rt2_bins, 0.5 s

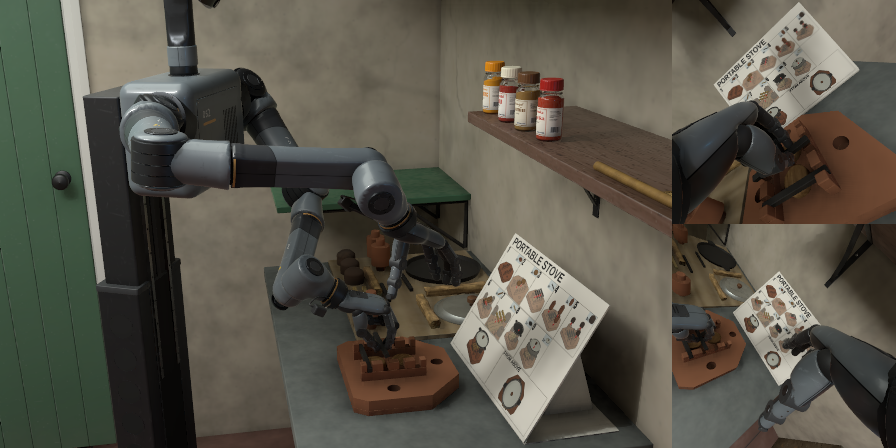R 631 -292 315, 0 0 -100, 58 81 0, 96, tips 17 -13 122, 29 106 123, 6 107 125, -18 107 121. L 520 -115 99, 25 12 -96, -87 -41 -27, 5, tips 17 -35 123, 24 -57 125, 6 -56 125, -13 -42 57. Base. Camera 888 -1569 845, -29 91 -31, 96 29 -3

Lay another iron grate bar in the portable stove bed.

0 128 128 128 128 128 128 0 128 128 128 128 128 128 128 128 128 128 128 128 128 128 126 129 128 127 255 128 128 128 128 128 128 128 128 128 128 128 128 128 128 128
